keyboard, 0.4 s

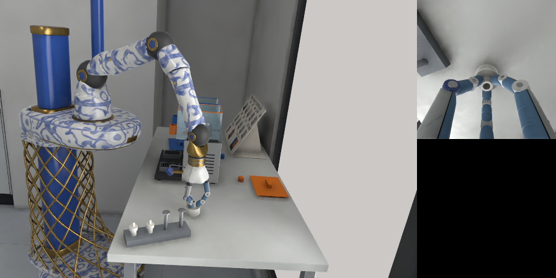R -3 584 1014, 0 100 0, 47 0 88, 15, tips 0 -15 146, 13 8 146, -13 8 146. Base. Camera 1349, 3 32 95, 100 -9 0

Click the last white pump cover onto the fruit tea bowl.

> a2 r38 w9 x14
